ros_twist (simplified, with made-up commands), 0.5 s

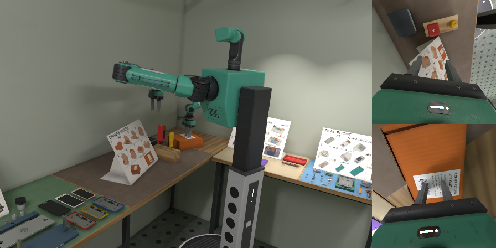R 590 -185 87, 0 1 -100, 100 -7 0, 35. L 506 199 346, 0 0 -100, -100 7 0, 60. Base. Camera -1084 1370 801, 71 -65 -26, -66 -75 7

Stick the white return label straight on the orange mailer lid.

right_twist: {linear: {x: 0.001, y: -0.001, z: 0.014}, angular: {x: 0.00, y: 0.01, z: 0.00}}
right_gripper: {position: 0.084}
left_twist: {linear: {x: 0.001, y: 0.000, z: 0.000}, angular: {x: 0.00, y: 0.00, z: 0.00}}
left_gripper: {position: 0.060}
cmd_vel: {linear: {x: 0.000, y: 0.000}, angular: {z: 0.000}}
